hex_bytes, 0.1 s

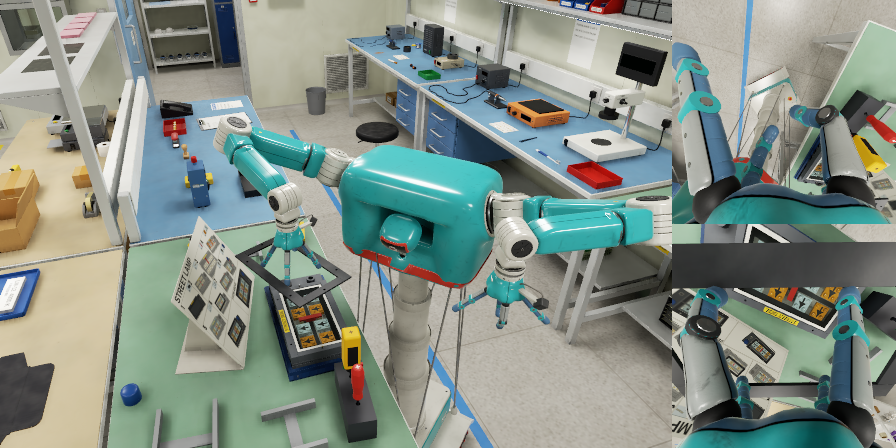R -146 818 1102, 0 100 1, -6 1 -100, 126, tips 0 -76 119, 76 0 123, 0 78 122, -79 0 121. L 344 760 811, 1 100 1, -23 1 -97, 22, tips 0 18 123, 95 0 110, 0 -18 124, -96 0 108. Base. Camera 1071, -1 53 85, 100 3 0

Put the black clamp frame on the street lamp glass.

80080080080080080000C800800800800800800800800800800800800800800800800800800D298008008008008008008008008008008008007FB8047EE
